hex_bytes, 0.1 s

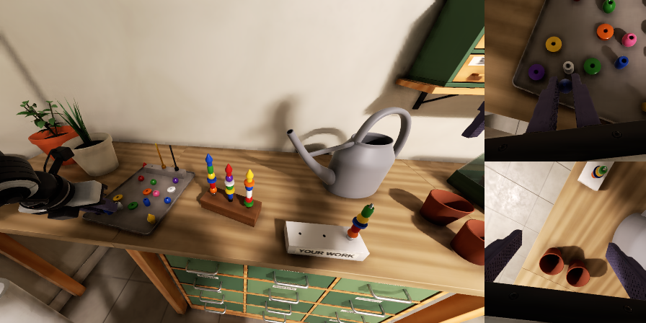R 418 116 192, 0 100 0, -24 0 97, 128. L -407 395 318, -12 87 49, 97 0 24, 19. Base. Head 6 35. Camera 443, 0 57 82, 100 0 0

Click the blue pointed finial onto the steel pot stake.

80080080080080080000083F801767800800800FF3800800800800800
